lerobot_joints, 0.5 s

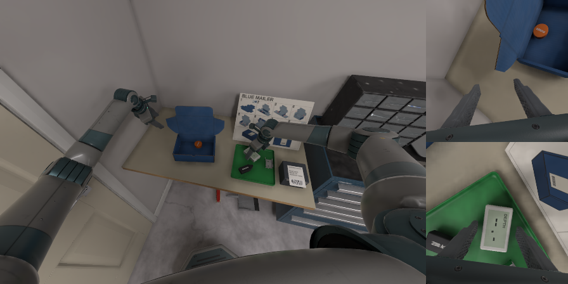R joints 56 51 -85 86 66 -57 15, 617 -366 24, 15 7 -99, 43 -91 0, 81. L joints 56 19 -45 68 48 -74 -47, 834 147 197, 40 -25 -88, -90 -26 -34, 72. Torso joints 923. Base. Head -12 50. Camera 133 -17 794, 62 -13 -77, -21 -98 0
{"right_j1.pos": 55.6, "right_j2.pos": 50.9, "right_j3.pos": -85.2, "right_j4.pos": 86.3, "right_j5.pos": 66.0, "right_j6.pos": -57.3, "right_j7.pos": 14.9, "right_grip.pos": 64, "left_j1.pos": 55.8, "left_j2.pos": 19.5, "left_j3.pos": -45.1, "left_j4.pos": 67.7, "left_j5.pos": 48.2, "left_j6.pos": -73.9, "left_j7.pos": -47.5, "left_grip.pos": 56, "t1.pos": 923.4, "forward.pos": 0.0, "left.pos": 0.0, "turn_left.pos": 0.0, "pan.pos": -12.0, "tilt.pos": 50.0}

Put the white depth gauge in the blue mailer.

{"right_j1.pos": 55.3, "right_j2.pos": 50.8, "right_j3.pos": -85.2, "right_j4.pos": 86.0, "right_j5.pos": 65.9, "right_j6.pos": -57.0, "right_j7.pos": 14.9, "right_grip.pos": 32, "left_j1.pos": 55.8, "left_j2.pos": 19.5, "left_j3.pos": -45.1, "left_j4.pos": 67.7, "left_j5.pos": 48.2, "left_j6.pos": -73.9, "left_j7.pos": -47.5, "left_grip.pos": 56, "t1.pos": 923.4, "forward.pos": 0.1, "left.pos": 0.1, "turn_left.pos": 0.0, "pan.pos": -12.0, "tilt.pos": 50.0}
